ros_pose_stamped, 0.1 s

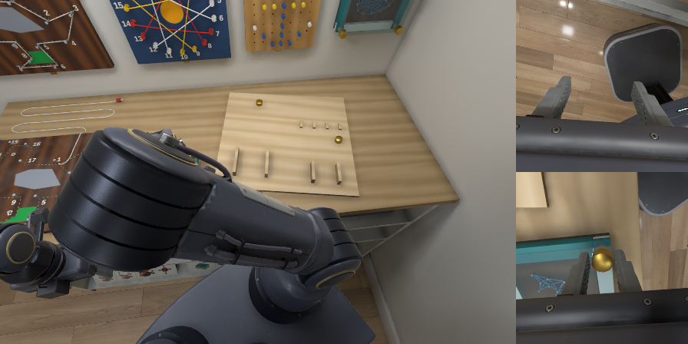R 383 -54 70, 0 0 -100, -82 57 0, 29. L 311 201 121, 0 0 -100, -35 -94 0, 72. Base. Head -36 58. Camera 28 -39 690, 43 -31 -85, -59 -81 0
right_pose: {position: {x: 0.3830, y: -0.0543, z: 0.0702}, orientation: {x: -0.464, y: 0.886, z: 0.001, w: 0.002}}
right_gripper: {position: 0.0291}
left_pose: {position: {x: 0.3109, y: 0.2006, z: 0.1211}, orientation: {x: -0.984, y: 0.177, z: 0.000, w: 0.000}}
left_gripper: {position: 0.0723}
base: {forward: 0.0000, left: 0.0000, turn_left: 0.000}
head: {pan: -0.627, tilt: 1.015}

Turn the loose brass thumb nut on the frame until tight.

right_pose: {position: {x: 0.3826, y: -0.0538, z: 0.0697}, orientation: {x: -0.446, y: 0.895, z: 0.001, w: 0.002}}
right_gripper: {position: 0.0001}
left_pose: {position: {x: 0.3110, y: 0.2004, z: 0.1212}, orientation: {x: -0.984, y: 0.177, z: 0.000, w: 0.001}}
base: {forward: 0.0000, left: -0.0001, turn_left: 0.000}
head: {pan: -0.625, tilt: 1.015}
